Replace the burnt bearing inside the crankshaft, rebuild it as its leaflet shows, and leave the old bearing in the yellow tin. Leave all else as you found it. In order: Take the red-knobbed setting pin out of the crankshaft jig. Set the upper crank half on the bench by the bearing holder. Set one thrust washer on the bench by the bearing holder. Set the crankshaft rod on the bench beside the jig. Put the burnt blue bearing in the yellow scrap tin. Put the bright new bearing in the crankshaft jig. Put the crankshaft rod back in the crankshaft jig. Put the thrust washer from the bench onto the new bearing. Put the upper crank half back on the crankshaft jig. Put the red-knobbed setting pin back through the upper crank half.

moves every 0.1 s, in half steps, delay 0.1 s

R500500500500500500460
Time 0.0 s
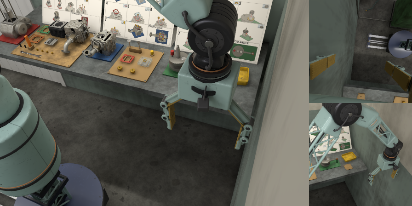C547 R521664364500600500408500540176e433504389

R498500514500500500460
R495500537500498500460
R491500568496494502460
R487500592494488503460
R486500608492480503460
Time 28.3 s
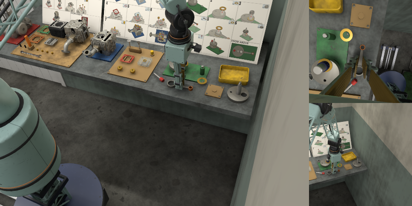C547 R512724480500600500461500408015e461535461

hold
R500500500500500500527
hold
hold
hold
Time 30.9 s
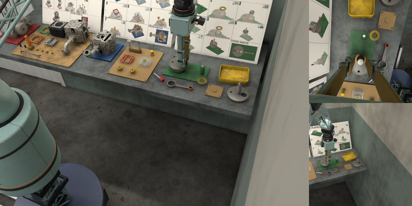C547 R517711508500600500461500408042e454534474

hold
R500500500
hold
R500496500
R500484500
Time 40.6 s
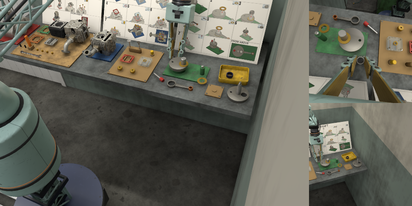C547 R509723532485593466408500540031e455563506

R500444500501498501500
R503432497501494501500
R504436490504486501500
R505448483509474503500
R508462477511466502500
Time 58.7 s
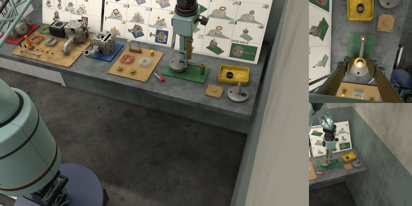C547 R520710507500600501460501408056e455534472

hold
R500496500
R500480500
R507460496
R526448478
R551452457
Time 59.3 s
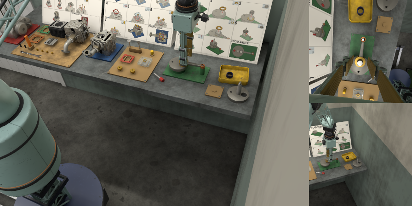C547 R521705506500600501460501408056e453531471

R570464440
R581476431
R584486428
R587492428499498499500
R586498427
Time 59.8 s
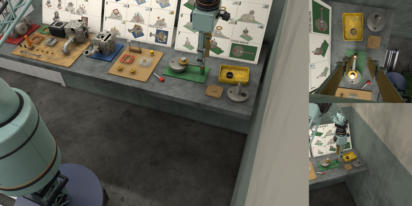C547 R540697490499600501460501408056e459532460

R586504427
R586508427
R584510428
R583516430
R576520437
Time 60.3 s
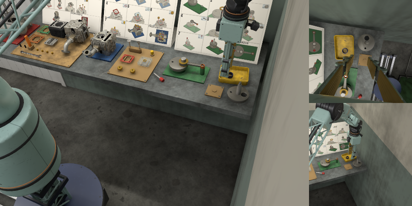C547 R562698472499600501461501408056e470542448

R559520452498498496500
R540516466
R518510484
hold
hold
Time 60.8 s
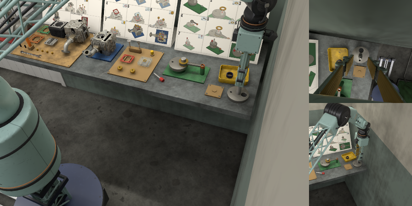C547 R573702462499600501462501408056e478551442

hold
R501518501499500499476
R501536501
R500552503499502499500
R499552501
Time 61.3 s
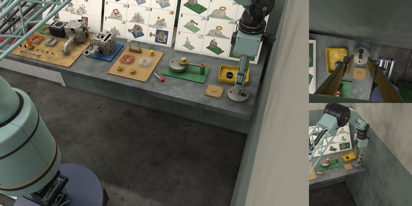C547 R573707462500600500462500408048e479552443

R499554501499500499500
R500552500
R500540500
R500528500
R500514500
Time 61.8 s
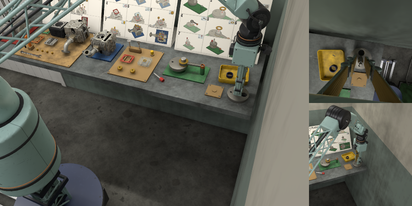C547 R573719462500600499461499408032e483559444

hold
hold
R500498500500500500468
R500500500
hold
hold
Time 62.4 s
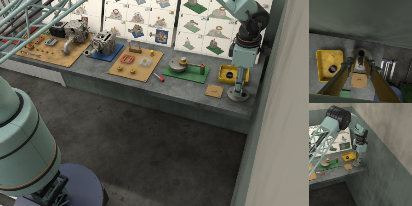C547 R573720462501600499461500408032e483560444

hold
hold
R500496500
R499476501
R493452504
R478422518
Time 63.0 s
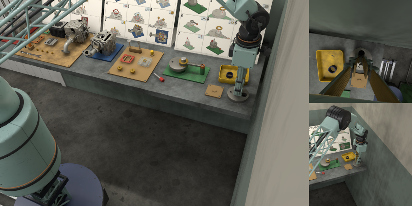C547 R573720462501600499461500408020e483560444

R460408531
R441416548
R427432557
R419454566
R414462568
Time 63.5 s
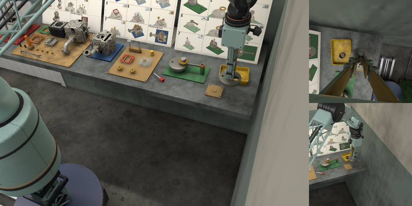C547 R561701471502600500461500408020e471542448

R413472569
R411480568502502504500
R413486569
R412490571
R412494571
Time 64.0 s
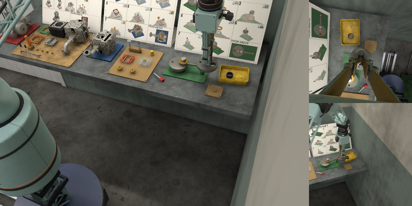C547 R539696489502600499461500408020e457530459

R411500568
R416504566
R423508562
R438510549
R459508532
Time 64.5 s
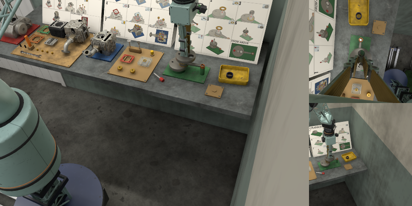C547 R517697506502600499461500408020e446524470

R479502516
hold
hold
hold
R501504499
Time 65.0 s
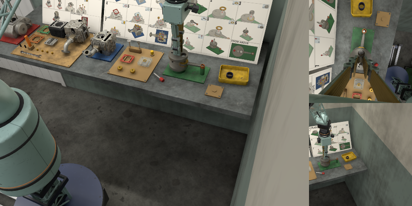C547 R512699510500600500461500408020e445524473

R500512500500502497500
R500516500500502500500
R497514500
R499514501500498503500
R499512501
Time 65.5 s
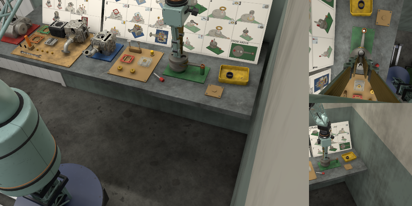C547 R511702510501600500460500408020e446526474

hold
hold
R497504500501502501512
hold
R497504500500500500500
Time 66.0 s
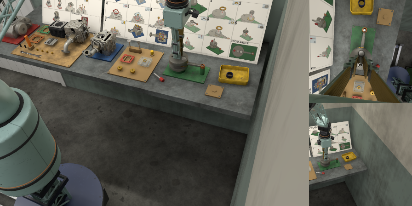C547 R511704510500600500460500408020e448528474

hold
R500496500
R503480500
R500460500
R500446500
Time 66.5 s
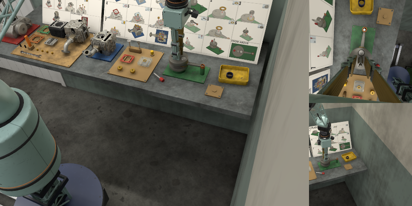C547 R511702511500600500460500408032e446525473

R499442499
R500440500500500503500
R497438497502502504500
R493448490507508510500
R487462485512514517500
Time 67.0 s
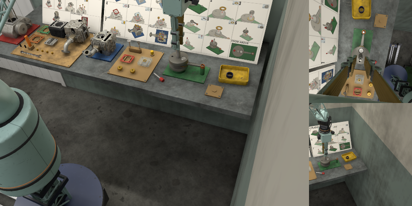C547 R511688510500600501460501408032e440519470

R482482478516520524500
R480498478521520528500
R478510474522522529500
R478520474523522528500
R477528475522522526500
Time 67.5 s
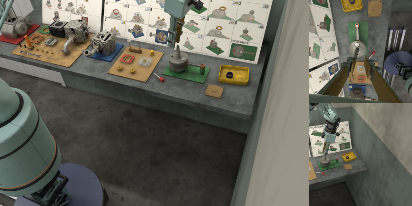C547 R506684505482597518443504418032e446519457

R477534475522522526500
R475542474523522528500
R475550471523522528500
R475564468523522528500
R472574468521522528500
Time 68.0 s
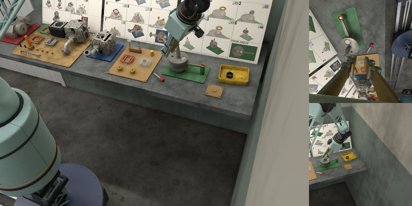C547 R500693499468587537429505429032e457526447

R474588470518518522500
R477590472515514517500
R481574479509508511500
R488552486
R494526495500502500500
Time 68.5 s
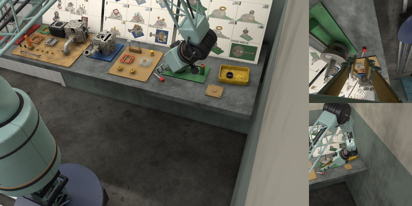C547 R494713492460574554420500440032e475545438

hold
hold
hold
R496504499499504499500
R491510497499506499500
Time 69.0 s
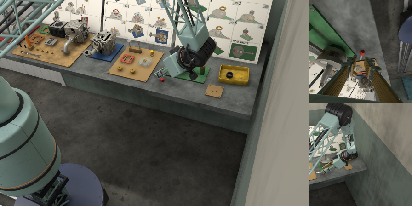C547 R493716491461574554419500441032e477547437

R491520497
R497528497500502500500
R500528500
R500522500
R500514500
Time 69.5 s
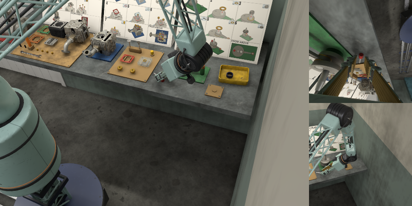C547 R492721491462574555417500444032e479550437

hold
hold
hold
R500500500500500500468
hold
hold
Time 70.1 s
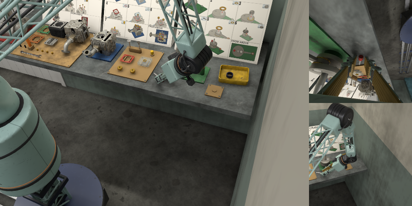C547 R492723491462574555417500444032e479551437

hold
hold
hold
R500496500
R500476500499500499500
R500450503497500497500
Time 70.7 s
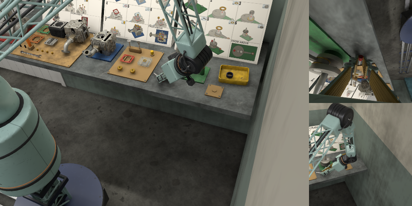C547 R492723491462574555417500444017e479551437

R502420507491496489500
R503408511485492483500
R503414514478488477500
R505432518475488474500
R503450520474488472500
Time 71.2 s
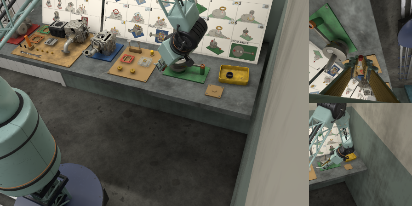C547 R493705492470583547420505440017e464531441

R505460518472488471500
R508468518474488470500
R506474520474488470500
R506478520474488470500
R506480520474488470500
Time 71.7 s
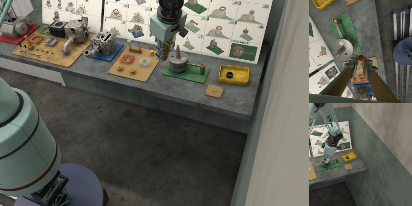C547 R494694497489596526428510431017e443515452

R505484518475488471500
R506486517477490472500
R505490515478492477500
R503492514480492478500
R503494514481492479500
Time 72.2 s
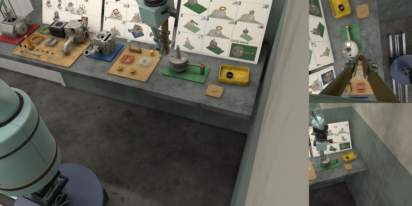C547 R496690501510599507438512423017e430509463

R505496515484494479500
R503496514484494479500
R505496513482492481500
R505496515482492481500
R505498515481492479500
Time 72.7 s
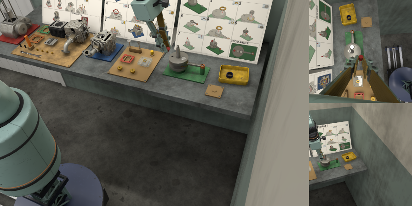C547 R496689504527596495445510417017e423508472

R506498517481492477500
R508500518479492472500
R506500522476490470500
R508502527475488468500
R509504531475488468500
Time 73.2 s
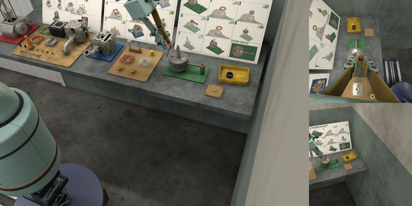C547 R498688508545587482453506412017e418511485

R511508529478490471500
R509512528482494478500
R505512521490496485500
R503508511
hold
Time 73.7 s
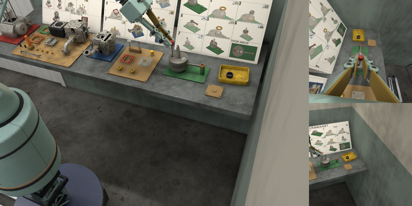C547 R500690515563572473460500408017e416521503

hold
hold
R500506500501500501500
R501514499
R501520499501498501500
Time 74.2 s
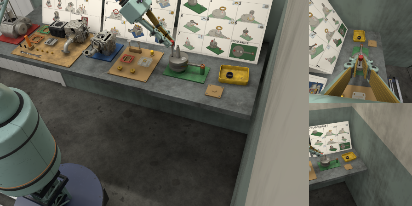C547 R500691515564572473461501408017e416521502

R500522500
R500526500
R500532500
R500536500
R500536500
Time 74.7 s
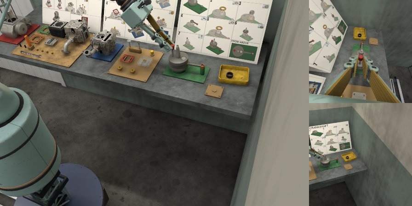C547 R500697515564573474461501408017e419525505

R500532500500500503500
R500526500
R500516500
hold
hold
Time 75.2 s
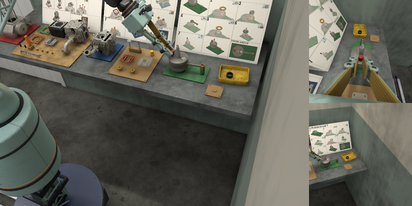C547 R500704515564573474461500408017e422531509

R500500500500500500500
hold
hold
hold
R500500500500500500527
